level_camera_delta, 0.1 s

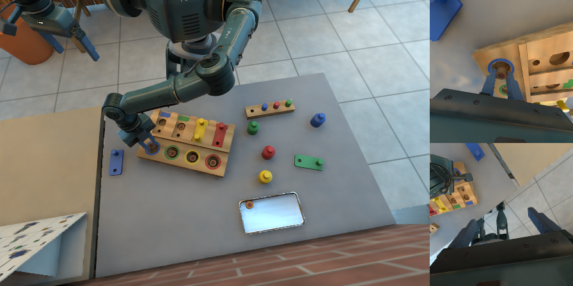R -413 413 465, 0 100 0, -96 0 28, 110. L -259 674 278, 18 97 -17, 69 0 72, 23. Base. Camera 728, -3 92 39, 100 3 0

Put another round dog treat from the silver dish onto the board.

L500503499500500500494 B500500500
